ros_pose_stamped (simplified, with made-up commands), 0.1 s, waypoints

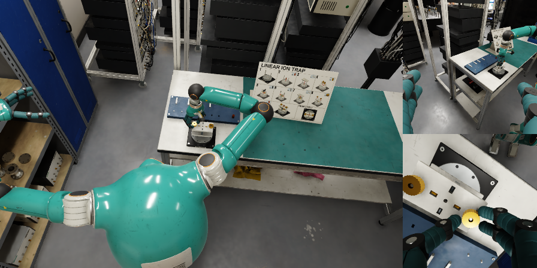R 393 -295 121, 0 -1 -100, -21 98 -1, 22, tips 0 -20 146, 12 19 146, -12 19 146. L 419 318 450, 35 -87 -34, -92 -38 2, 126, tips 0 75 145, 12 -74 147, -12 -74 147. Base. Camera -393 -2 1272, 51 -22 -83, -32 -95 5
right_pose: {position: {x: 0.3935, y: -0.2954, z: 0.1209}, orientation: {x: -0.103, y: 0.995, z: -0.003, w: 0.001}}
right_gripper: {position: 0.0225}
right_thumb: {thumb_x: 0.0000, thumb_y: -0.0203, thumb_z: 0.1458}
right_index: {index_x: 0.0115, index_y: 0.0192, index_z: 0.1460}
right_middle: {middle_x: -0.0115, middle_y: 0.0193, middle_z: 0.1465}
left_pose: {position: {x: 0.4189, y: 0.3181, z: 0.4497}, orientation: {x: 0.684, y: -0.450, z: 0.473, w: 0.326}}
left_gripper: {position: 0.1261}
left_thumb: {thumb_x: 0.0000, thumb_y: 0.0751, thumb_z: 0.1454}
left_index: {index_x: 0.0115, index_y: -0.0741, index_z: 0.1465}
left_middle: {middle_x: -0.0115, middle_y: -0.0741, middle_z: 0.1465}
base: {forward: 0.0000, left: 0.0000, turn_left: 0.000}

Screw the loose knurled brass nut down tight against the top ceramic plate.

right_pose: {position: {x: 0.3931, y: -0.2957, z: 0.1206}, orientation: {x: -0.410, y: 0.912, z: -0.001, w: 0.000}}
right_gripper: {position: 0.0245}
right_thumb: {thumb_x: 0.0000, thumb_y: -0.0205, thumb_z: 0.1457}
right_index: {index_x: 0.0115, index_y: 0.0198, index_z: 0.1460}
right_middle: {middle_x: -0.0115, middle_y: 0.0201, middle_z: 0.1465}
left_pose: {position: {x: 0.4189, y: 0.3179, z: 0.4498}, orientation: {x: 0.685, y: -0.449, z: 0.473, w: 0.324}}
base: {forward: -0.0001, left: -0.0002, turn_left: 0.000}
